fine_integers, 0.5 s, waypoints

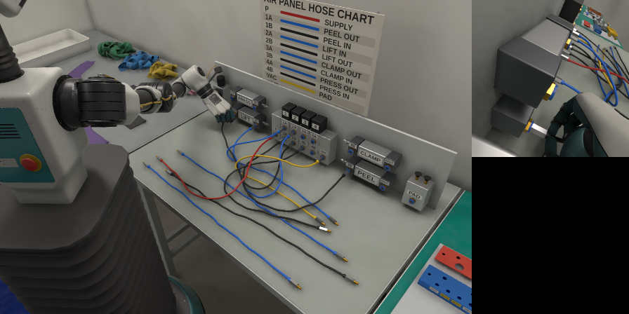R 568 -372 25, 15 -16 -98, -69 -73 1, 0, tips 17 39 106, 19 55 108, 6 45 63, -10 43 55, -22 42 50. Base. Camera -676 -570 854, 77 11 -63, 8 -99 -7
56842,-37188,2542,28232,-11192,3078,0,1652,3909,10585,1874,5457,10781,640,4548,6257,-985,4341,5524,-2192,4183,5049,0,0,0

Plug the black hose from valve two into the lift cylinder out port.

56860,-37292,2603,28234,-11206,3134,0,1760,3610,10686,1875,5757,10681,641,4425,7073,-982,3923,6138,-2097,3883,5559,39,-32,-2
